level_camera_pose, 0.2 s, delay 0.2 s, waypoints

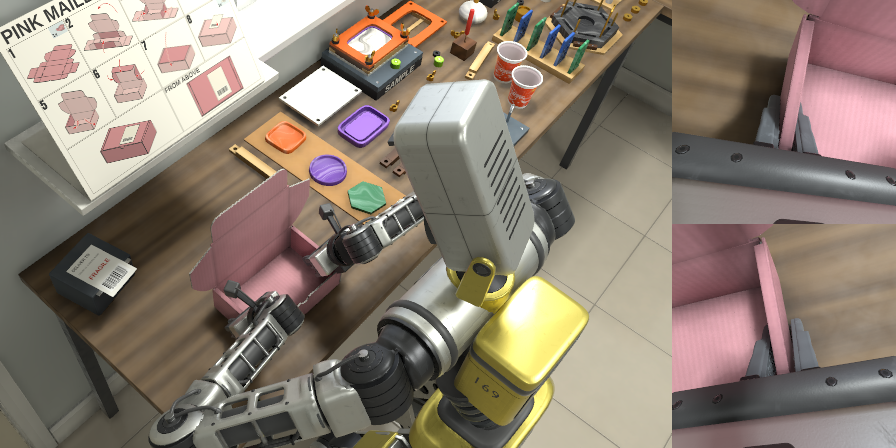R 51 1279 858, -42 82 39, 67 -1 74, 17. L -97 1278 696, -44 81 39, 67 1 74, 11. Base. Camera 1303, 6 80 59, 100 -8 0
R513820465458582539567499574017 L476820424456581539567501574011 B500500500

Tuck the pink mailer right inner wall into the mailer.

R513818464458582540567498574034 L476818423456581538567501574034 B501500500
